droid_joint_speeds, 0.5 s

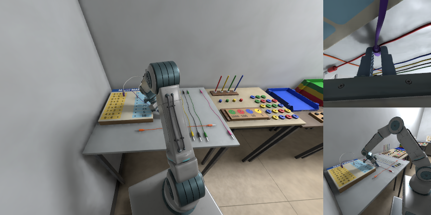R joints 5 34 2 99 -24 77 -27, 480 -106 23, -47 -36 -81, 61 -80 1, 12. Torso joints 370. Base. Head -23 43. Camera 0 117 587, 67 -29 -68, -39 -92 0

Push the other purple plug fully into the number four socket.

[0.10, -0.25, 0.09, -0.12, 0.16, 0.13, -0.33, 1.00, 0.000, 0.000, 0.000, 0.000, 0.00, 0.00]
